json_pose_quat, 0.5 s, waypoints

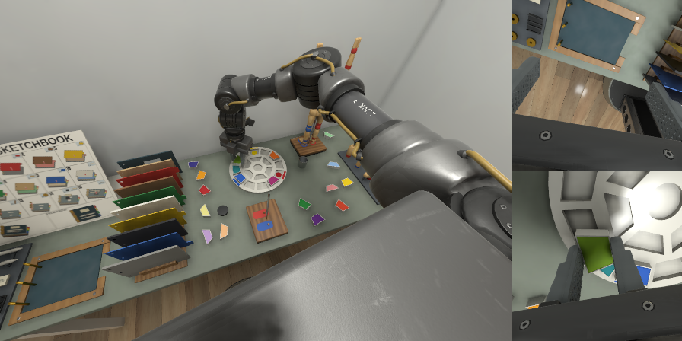R 595 -176 55, 0 0 -100, -75 -66 0, 29. L 456 438 310, 0 0 -100, 0 -100 0, 110. Base. Head -25 53. Camera 117 -33 637, 54 -25 -80, -42 -91 0
{"right": {"position": [0.595, -0.176, 0.055], "rotation": [0.001, -0.911, 0.413, 0.001], "gripper": 0.029}, "left": {"position": [0.456, 0.438, 0.310], "rotation": [0.000, -1.000, 0.000, 0.000], "gripper": 0.110}, "base": [0.000, 0.000, 0.000], "head": [-0.434, 0.927]}

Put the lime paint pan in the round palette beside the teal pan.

{"right": {"position": [0.639, -0.220, 0.047], "rotation": [0.002, -0.794, 0.608, -0.002], "gripper": 0.026}, "left": {"position": [0.456, 0.440, 0.310]}, "head": [-0.433, 0.927]}
